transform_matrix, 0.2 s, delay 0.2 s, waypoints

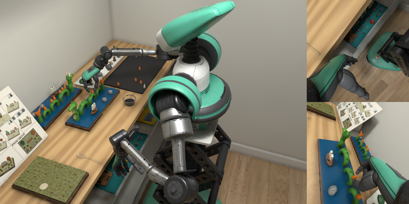R 575 -74 93, 0 0 -100, 70 71 0, 8, tips 16 29 125, 16 62 125, 7 44 66, -10 42 59, -22 41 53. L 181 268 -28, -61 10 -78, -74 26 61, 96, tips 15 12 123, 21 -106 124, 4 -106 125, -13 -107 122, -28 -104 102. Base. Camera -190 1032 1035, 27 -74 -62, -94 -35 1
right matrix: -0.711 0.703 0.003 0.575 0.703 0.711 -0.002 -0.074 -0.003 0.000 -1.000 0.093; gripper: 0.008; thumb: 0.016 0.029 0.125; index: 0.016 0.062 0.125; middle: 0.007 0.044 0.066; ring: -0.010 0.042 0.059; little: -0.022 0.041 0.053
left matrix: -0.267 -0.744 -0.612 0.181 -0.959 0.265 0.097 0.268 0.090 0.613 -0.785 -0.028; gripper: 0.096; thumb: 0.015 0.012 0.123; index: 0.021 -0.106 0.124; middle: 0.004 -0.106 0.125; ring: -0.013 -0.107 0.122; little: -0.028 -0.104 0.102
base: 0.000 0.000 0.000

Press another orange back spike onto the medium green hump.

right matrix: -0.711 0.703 0.010 0.567 0.703 0.711 0.001 -0.105 -0.006 0.008 -1.000 0.130; thumb: 0.015 0.030 0.124; index: 0.015 0.063 0.125; middle: 0.007 0.043 0.070; ring: -0.010 0.039 0.063; little: -0.021 0.039 0.057
left matrix: -0.267 -0.750 -0.605 0.181 -0.960 0.263 0.098 0.268 0.086 0.606 -0.790 -0.027
